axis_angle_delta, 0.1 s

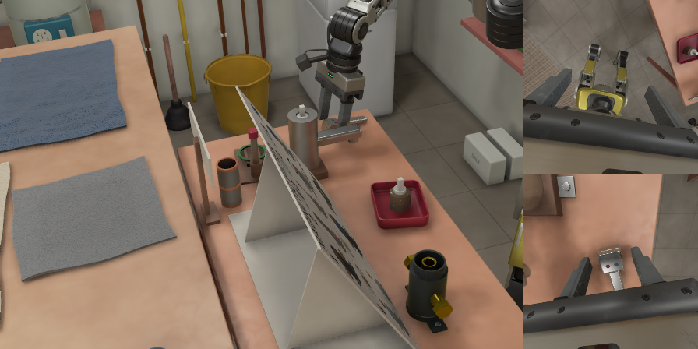R 154 -537 29, 18 -11 -98, -53 -85 0, 60. L 278 17 364, 0 0 -100, 0 -100 0, 110. Base. Camera 1319 50 855, -67 -45 -59, -51 86 -8

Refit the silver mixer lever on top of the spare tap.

right position: 0.0 0.0 -1.1; rotation: -0.61 0.77 -0.15 0.1
left position: 0.0 0.0 0.0
base: 0.0 0.0 0.0
